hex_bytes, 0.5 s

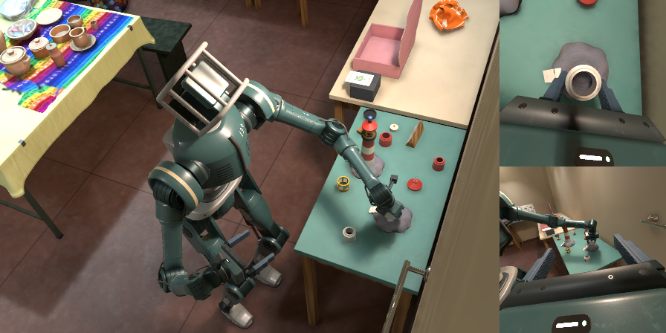R -146 1311 774, 78 8 62, 62 -11 -77, 110. L 322 1635 1082, 30 91 29, 70 0 -72, 57. Base. Camera 1713, -10 77 63, 99 13 0

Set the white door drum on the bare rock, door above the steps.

8008008008008008000008907FE8C28008008008D4800800800
